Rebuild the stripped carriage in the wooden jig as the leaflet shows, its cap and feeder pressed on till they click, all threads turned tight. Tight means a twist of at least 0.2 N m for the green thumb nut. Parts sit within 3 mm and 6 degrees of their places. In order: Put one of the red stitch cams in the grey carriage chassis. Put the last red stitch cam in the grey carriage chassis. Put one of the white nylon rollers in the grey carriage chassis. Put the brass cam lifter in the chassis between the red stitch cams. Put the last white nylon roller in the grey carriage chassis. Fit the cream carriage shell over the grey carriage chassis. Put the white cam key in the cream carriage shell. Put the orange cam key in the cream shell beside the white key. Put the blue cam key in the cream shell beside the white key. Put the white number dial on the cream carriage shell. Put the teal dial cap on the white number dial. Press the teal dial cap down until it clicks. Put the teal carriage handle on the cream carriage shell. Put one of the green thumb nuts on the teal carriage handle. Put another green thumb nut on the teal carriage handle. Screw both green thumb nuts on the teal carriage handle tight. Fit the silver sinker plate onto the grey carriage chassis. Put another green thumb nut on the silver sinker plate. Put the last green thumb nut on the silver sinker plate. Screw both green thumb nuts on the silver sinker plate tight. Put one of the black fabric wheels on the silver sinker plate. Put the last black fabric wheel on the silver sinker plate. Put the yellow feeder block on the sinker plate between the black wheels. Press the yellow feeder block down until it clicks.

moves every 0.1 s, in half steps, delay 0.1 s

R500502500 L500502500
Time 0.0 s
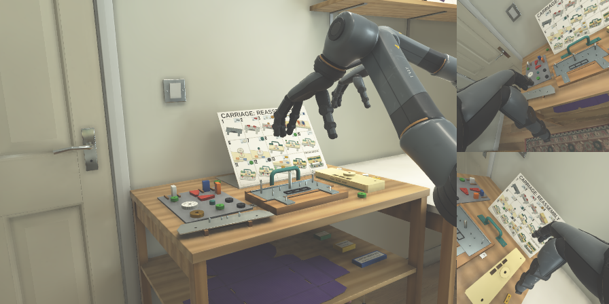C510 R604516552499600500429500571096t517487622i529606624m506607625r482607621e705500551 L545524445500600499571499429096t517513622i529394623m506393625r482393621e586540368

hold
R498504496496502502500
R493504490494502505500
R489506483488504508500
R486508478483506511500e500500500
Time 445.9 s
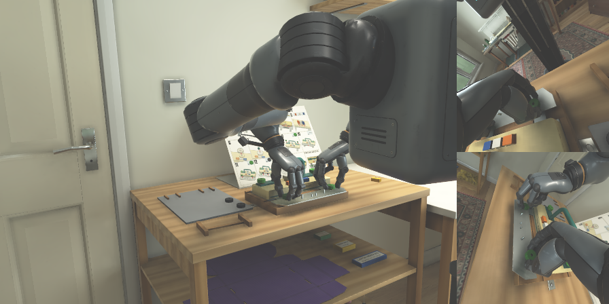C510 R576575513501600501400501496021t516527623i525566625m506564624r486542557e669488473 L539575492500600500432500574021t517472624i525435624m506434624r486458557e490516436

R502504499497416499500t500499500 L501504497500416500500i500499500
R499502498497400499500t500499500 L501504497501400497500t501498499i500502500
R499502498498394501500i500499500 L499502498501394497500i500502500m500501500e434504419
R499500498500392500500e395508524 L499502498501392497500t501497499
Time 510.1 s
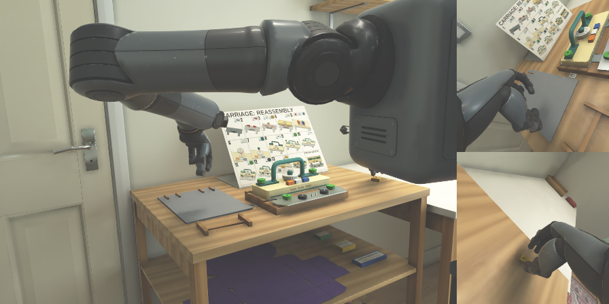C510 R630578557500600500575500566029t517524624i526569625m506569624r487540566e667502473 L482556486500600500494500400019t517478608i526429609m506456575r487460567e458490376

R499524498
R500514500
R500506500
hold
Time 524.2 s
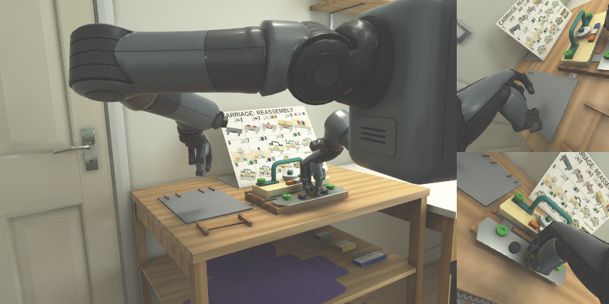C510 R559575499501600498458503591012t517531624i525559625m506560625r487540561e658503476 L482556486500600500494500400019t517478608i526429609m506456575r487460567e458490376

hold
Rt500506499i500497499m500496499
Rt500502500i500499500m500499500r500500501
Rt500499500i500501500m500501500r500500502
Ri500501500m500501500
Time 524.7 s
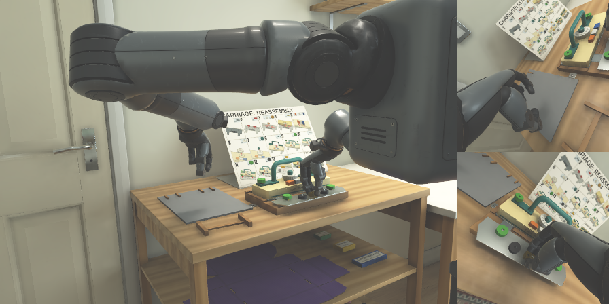C510 R559575499501600498458502591014t517530624i525560625m506560625r487540559e658503476 L482556486500600500494500400019t517478608i526429609m506456575r487460567e458490376

Rt500498500i500502500m500502500
Rt500498500i500503500m500503500
Rt500496500i501506500m500505500r500500501
Rt500498500r500500504
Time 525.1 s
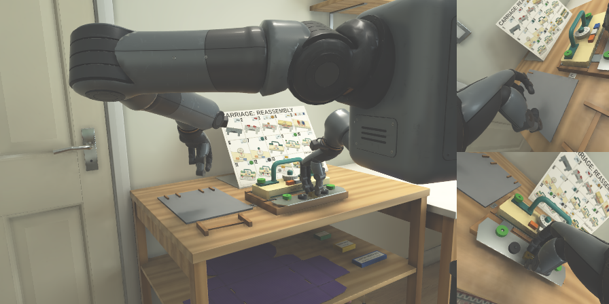C510 R559574499501600498458502591019t517528624i525562625m506563625r487540560e658502476 L482556486500600500494500400019t517478608i526429609m506456575r487460567e458490376

Rr500500505
Rt500501500r500500504
Rr500500503
hold
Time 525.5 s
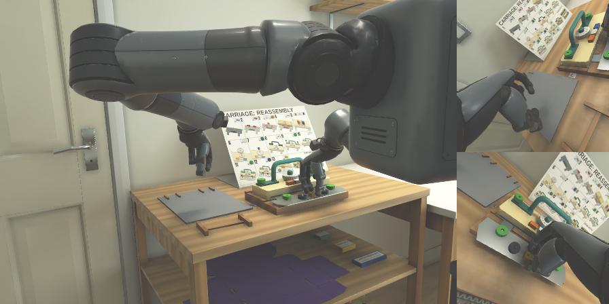C510 R559574499501600498458502591024t517527624i525567625m506566625r487540566e658502476 L482556486500600500494500400019t517478608i526429609m506456575r487460567e458490376

hold
R513484512500496500500
R528468528500492500500
R548466550500486500500
R563474567501480502500e560452481
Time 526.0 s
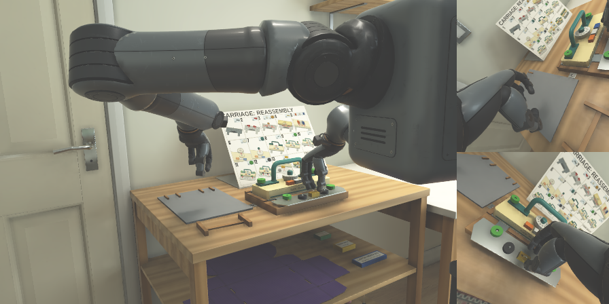C510 R561572501501600498456502590023t517527624i525567625m506567625r487540567e661499476 L482556486500600500494500400019t517478608i526429609m506456575r487460567e458490376

R572476576501476502500e562444476
R574476579500476500500
R573476577500478500500
R572478576499478503500
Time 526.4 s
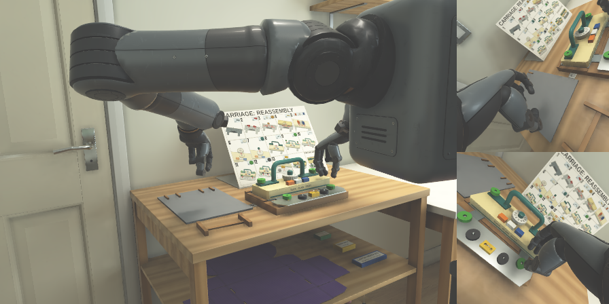C510 R577565518501600499441502581023t517527624i525567625m506567625r487540567e673490471 L482556486500600500494500400019t517478608i526429609m506456575r487460567e458490376

R573476577501478502500
R573476577500478500500
R573478577500478500500
R573478577500476500500
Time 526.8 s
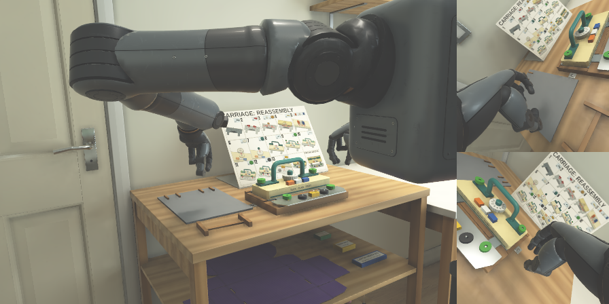C510 R590560532501600499430501571023t517527624i525567625m506567625r487540567e678482467 L482556486500600500494500400019t517478608i526429609m506456575r487460567e458490376

R573476577502476499500
R568478573500478500500
R556498557500480500500
R541514542500484500500
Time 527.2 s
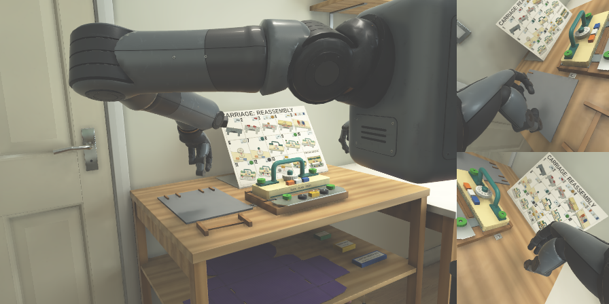C510 R608554551500600500418500557023t517527624i525567625m506567625r487540567e677482468 L482556486500600500494500400019t517478608i526429609m506456575r487460567e458490376

R522514522500492500500
R508506507
hold
hold
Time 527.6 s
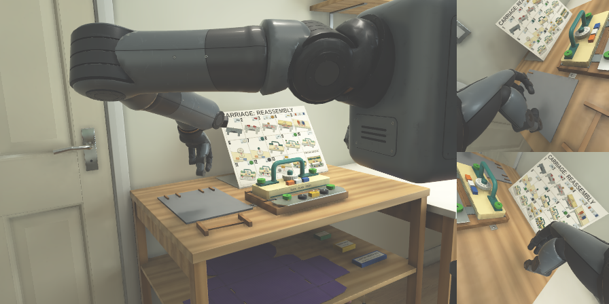C510 R614556557500600499414500551023t517527624i525567625m506567625r487540567e675486470 L482556486500600500494500400019t517478608i526429609m506456575r487460567e458490376

hold
hold
hold
hold
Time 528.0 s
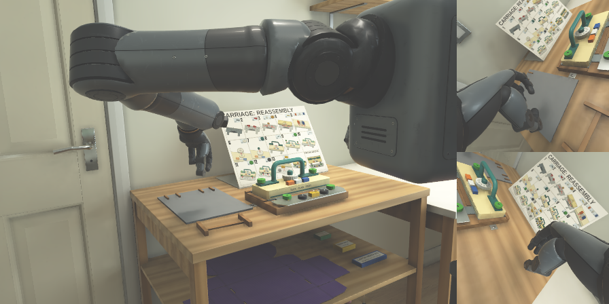C510 R614556557500600500414500551023t517527624i525567625m506567625r487540567e675486470 L482556486500600500494500400019t517478608i526429609m506456575r487460567e458490376

hold
hold
hold
hold
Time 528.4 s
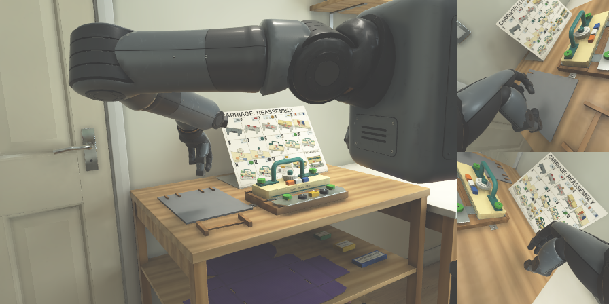C510 R614556557500600500414500551023t517527624i525567625m506567625r487540567e675486470 L482556486500600500494500400019t517478608i526429609m506456575r487460567e458490376

hold
hold
hold
hold
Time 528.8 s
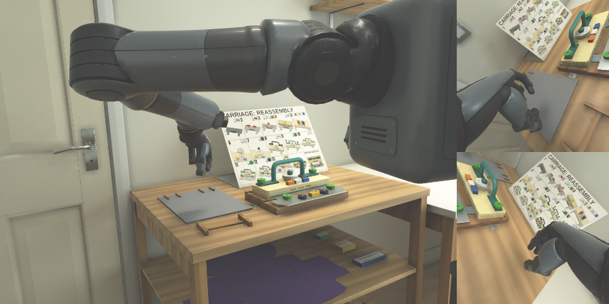C510 R614556557500600500414500551023t517527624i525567625m506567625r487540567e675486470 L482556486500600500494500400019t517478608i526429609m506456575r487460567e458490376

done
